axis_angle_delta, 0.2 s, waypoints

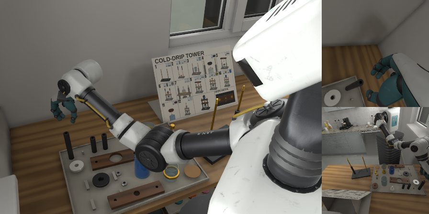R 671 -236 205, -1 0 -100, 100 9 -1, 33, tips 15 23 124, 24 71 125, 6 71 126, -10 40 66, -22 39 60. Base. Camera 41 281 825, 37 -72 -60, -88 -48 4

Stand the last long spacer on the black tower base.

position: 1.0 1.1 -3.4; rotation: -0.14 -0.93 -0.35 0.6; gripper: 3.3; thumb: 0.0 0.0 0.0; index: 0.0 0.0 0.0; middle: 0.0 0.0 0.0; ring: 0.0 0.0 0.0; little: 0.0 0.0 -0.1
